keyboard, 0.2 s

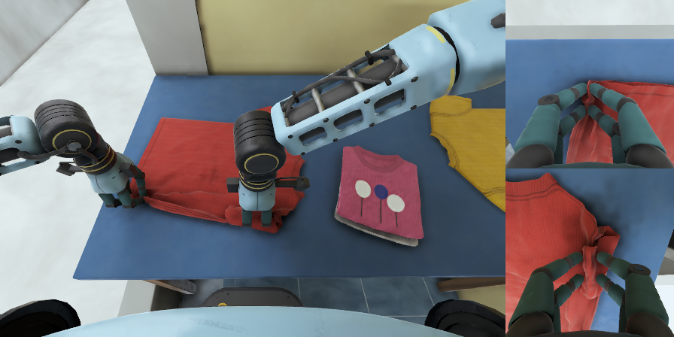R 8 446 192, 0 100 0, 0 0 -100, 19, tips 18 -17 131, 19 18 131, -19 17 131, -19 -17 131. L -279 460 232, 0 100 0, 0 0 100, 0, tips 19 6 132, 19 -10 132, -19 -11 131, -19 4 131. Base. Head 0 56. Camera 479, 0 83 56, 100 0 0

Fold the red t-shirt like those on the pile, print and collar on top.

R> f2 w1
